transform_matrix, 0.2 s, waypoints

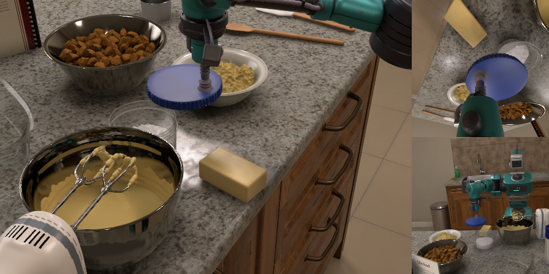R 575 -256 138, 0 0 -100, 63 78 0, 0. Camera 177 399 603, 42 -69 -59, -86 -51 -1
matrix: -0.777 0.629 -0.002 0.575 0.629 0.777 0.000 -0.256 0.002 -0.002 -1.000 0.138; gripper: 0.000

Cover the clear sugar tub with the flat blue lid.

matrix: -0.768 0.641 -0.003 0.584 0.641 0.768 0.001 -0.244 0.003 -0.001 -1.000 0.138
